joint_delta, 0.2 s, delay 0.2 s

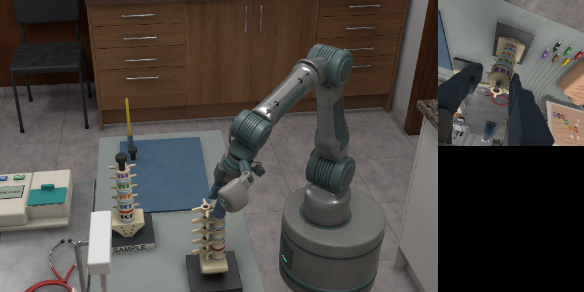R joints -45 8 92 -14 68 48, 440 332 1092, 31 -2 -95, -1 100 -2, 53. Torso joints 34. Base. Camera 614 1538 2044, -12 -84 -53, -99 14 0

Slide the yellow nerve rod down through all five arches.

R496503496499501504500 B500500500
